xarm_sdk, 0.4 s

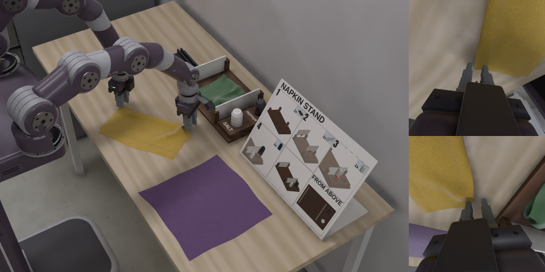R 579 -112 31, 2 -3 -100, 84 54 0, 24. L 426 117 32, -3 4 -100, -84 -54 1, 23. Base. Camera -108 -1320 1404, 36 59 -72, 85 -52 0
right.set_servo_cartesian([578.7, -112.2, 30.6, 179.9, 2.0, 122.9])
right.set_gripper_position(213)
left.set_servo_cartesian([425.7, 117.4, 31.7, 179.5, 2.9, -57.1])
left.set_gripper_position(208)
base.move(0.0, 0.0, 0.0)

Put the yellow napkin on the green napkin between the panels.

right.set_servo_cartesian([540.6, -112.0, 79.6, 179.4, 1.0, 105.5])
left.set_servo_cartesian([441.1, 100.8, 79.6, 178.3, 1.2, -74.6])
base.move(-0.2, 0.0, 0.0)
